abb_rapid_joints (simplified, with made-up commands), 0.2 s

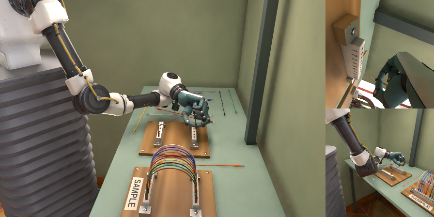R joints 5 24 77 -50 -95 24, 294 -566 71, -73 -59 -36, 62 -79 3, 0, tips 18 38 107, 19 52 108, 7 45 63, -10 43 56, -22 42 51. Torso joints 366. Base. Camera -320 -1043 513, 63 65 -44, 72 -70 -1
MoveAbsJ [5.1,23.5,77.3,-50.0,-95.0,24.1], v10, fine, tool0;
g_MoveTo 0.0;
Set_thumb [18.1,37.7,106.6];
Set_index [19.0,52.0,108.4];
Set_middle [6.5,44.6,63.2];
Set_ring [-10.3,43.1,55.7];
Set_little [-22.1,42.3,50.9];
Set_torso [365.6];
Set_base [0.0,0.0,0.0];

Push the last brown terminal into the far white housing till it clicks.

MoveAbsJ [4.2,22.7,75.4,-52.2,-92.9,22.7], v50, fine, tool0;
g_MoveTo 0.5;
Set_thumb [19.9,48.7,100.6];
Set_index [22.0,40.1,99.5];
Set_middle [6.5,44.8,64.0];
Set_ring [-10.6,43.5,56.2];
Set_little [-21.4,41.5,51.6];
